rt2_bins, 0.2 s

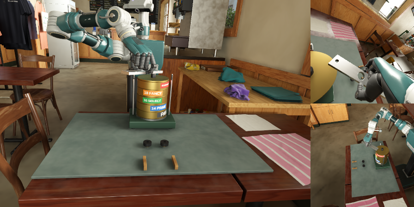R 538 -112 269, -3 2 -100, 80 60 -1, 20, tips 17 22 107, 17 71 107, 6 45 63, -10 42 56, -22 42 51. Base. Camera 1266 -282 412, -90 28 -33, 28 96 6

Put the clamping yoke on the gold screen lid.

0 113 137 130 128 129 99 241 128 128 128 128 128 128 128 128 128 128 128 128 128 128 128 128 128 128
